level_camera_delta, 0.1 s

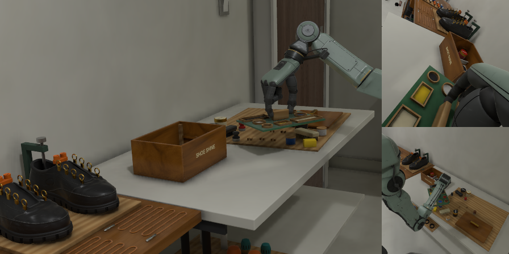R 266 349 1569, 1 100 1, -90 1 -44, 34, tips 19 20 149, 19 92 150, 8 53 77, -13 51 68. Base. Camera 481, -1 24 97, 100 5 0

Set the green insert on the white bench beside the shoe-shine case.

R483513460499473500485t502532493i504469493m500500500r500500500
